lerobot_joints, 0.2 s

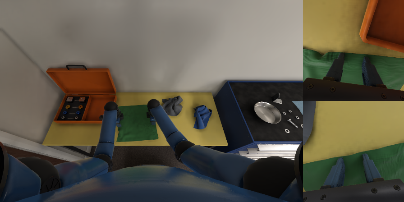R joints -27 17 68 0 -85 -68, 486 -13 14, 0 0 -100, -100 -7 0, 42. L joints 3 6 83 0 -89 -89, 469 239 14, 0 0 -100, 100 7 0, 42. Torso joints 775. Base. Head 0 57. Camera 99 0 887, 54 0 -84, 0 -100 0
{"right_j1.pos": -26.5, "right_j2.pos": 17.0, "right_j3.pos": 67.7, "right_j4.pos": 0.1, "right_j5.pos": -84.7, "right_j6.pos": -67.6, "right_grip.pos": 45, "left_j1.pos": 3.4, "left_j2.pos": 5.8, "left_j3.pos": 82.7, "left_j4.pos": 0.1, "left_j5.pos": -88.6, "left_j6.pos": -89.3, "left_grip.pos": 45, "t1.pos": 774.9, "forward.pos": 0.0, "left.pos": 0.0, "turn_left.pos": 0.0, "pan.pos": 0.0, "tilt.pos": 57.4}

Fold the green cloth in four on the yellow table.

{"right_j1.pos": -26.5, "right_j2.pos": 17.3, "right_j3.pos": 66.7, "right_j4.pos": 0.1, "right_j5.pos": -84.1, "right_j6.pos": -67.7, "right_grip.pos": 45, "left_j1.pos": 3.4, "left_j2.pos": 6.0, "left_j3.pos": 82.0, "left_j4.pos": 0.0, "left_j5.pos": -88.0, "left_j6.pos": -89.3, "left_grip.pos": 45, "t1.pos": 774.3, "forward.pos": -0.2, "left.pos": -0.2, "turn_left.pos": 0.0, "pan.pos": 0.0, "tilt.pos": 57.4}
